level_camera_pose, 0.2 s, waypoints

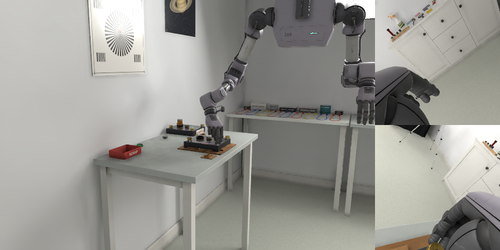R 150 374 1527, 0 100 1, 27 1 -96, 16, tips 14 32 124, 22 61 125, 5 64 125, -12 41 57, -27 39 52. L 724 219 1273, 0 100 0, 43 0 90, 96, tips 15 12 123, 26 -105 124, 5 -107 125, -16 -106 122, -40 -102 103. Base. Camera 434, 0 19 98, 100 0 0
R537594632500600501527501404016t500500500i500500500m500500500r500500500l500500500 L681555568500600500543500590096t500500500i500500500m500500500r500500500l500500500 B500500500

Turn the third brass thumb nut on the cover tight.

R537594632499600500478499402001t501512496i500494498m500494498
